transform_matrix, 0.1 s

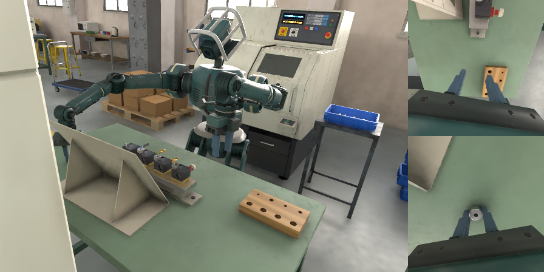R 587 -433 16, -1 0 -100, 65 -76 -1, 27. L 603 253 245, 0 0 -100, -93 36 0, 46. Base. Camera 1327 496 631, -84 -35 -41, -41 91 6
right matrix: 0.764 0.646 -0.011 0.587 0.646 -0.764 0.004 -0.433 -0.006 -0.010 -1.000 0.016; gripper: 0.027
left matrix: -0.357 -0.934 -0.002 0.603 -0.934 0.357 0.001 0.253 0.000 0.002 -1.000 0.245; gripper: 0.046
base: 0.000 0.000 0.000

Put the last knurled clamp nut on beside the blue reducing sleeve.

right matrix: 0.746 0.665 -0.011 0.587 0.665 -0.746 0.004 -0.430 -0.005 -0.010 -1.000 0.027; gripper: 0.014
